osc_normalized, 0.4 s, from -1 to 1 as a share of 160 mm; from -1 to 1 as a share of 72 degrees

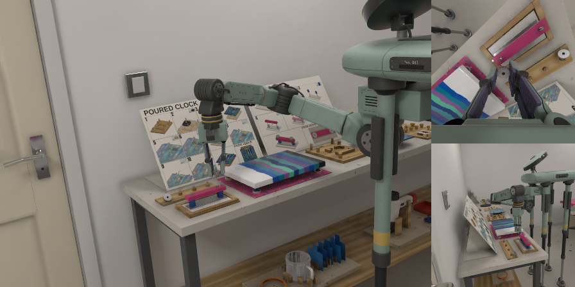R 472 449 100, 0 0 -100, 61 80 0, 23. Base. Camera -660 1100 539, 83 -48 -26, -52 -85 -9

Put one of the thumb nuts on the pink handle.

[-0.028, -0.009, -0.053, 0.001, -0.002, 0.088, 0.72, 0.000, 0.000, 0.000]
